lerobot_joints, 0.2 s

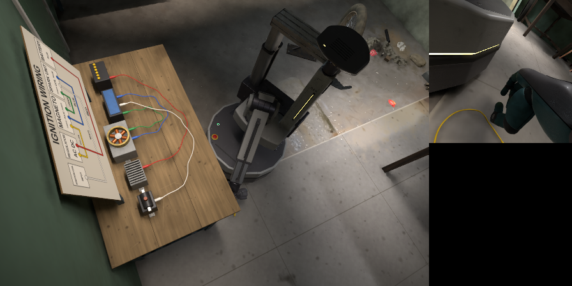R joints -26 49 122 29 -76 -132, 350 229 145, -4 -8 -100, -83 56 -1, 3, tips 17 33 104, 18 65 105, 6 36 86, -9 31 79, -18 32 70. Torso joints 229. Base. Camera 977 204 2019, -38 -18 -91, -66 74 14
{"j1.pos": -25.8, "j2.pos": 49.4, "j3.pos": 122.3, "j4.pos": 29.1, "j5.pos": -76.2, "j6.pos": -132.3, "grip.pos": 3, "thumb_x.pos": 17.4, "thumb_y.pos": 32.6, "thumb_z.pos": 104.0, "index_x.pos": 18.1, "index_y.pos": 64.6, "index_z.pos": 104.8, "middle_x.pos": 6.4, "middle_y.pos": 36.4, "middle_z.pos": 86.3, "ring_x.pos": -9.0, "ring_y.pos": 31.4, "ring_z.pos": 78.6, "little_x.pos": -18.1, "little_y.pos": 32.0, "little_z.pos": 70.4, "t1.pos": 228.9, "forward.pos": 0.0, "left.pos": 0.0, "turn_left.pos": 0.0}

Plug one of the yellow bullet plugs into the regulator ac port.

{"j1.pos": -25.8, "j2.pos": 49.8, "j3.pos": 119.7, "j4.pos": 29.1, "j5.pos": -76.5, "j6.pos": -132.2, "grip.pos": 3, "thumb_x.pos": 17.3, "thumb_y.pos": 31.9, "thumb_z.pos": 104.0, "index_x.pos": 18.2, "index_y.pos": 64.4, "index_z.pos": 105.1, "middle_x.pos": 6.3, "middle_y.pos": 36.6, "middle_z.pos": 86.6, "ring_x.pos": -9.1, "ring_y.pos": 31.3, "ring_z.pos": 77.9, "little_x.pos": -17.6, "little_y.pos": 32.2, "little_z.pos": 71.0, "t1.pos": 201.0, "forward.pos": 0.0, "left.pos": -0.1, "turn_left.pos": 0.0}
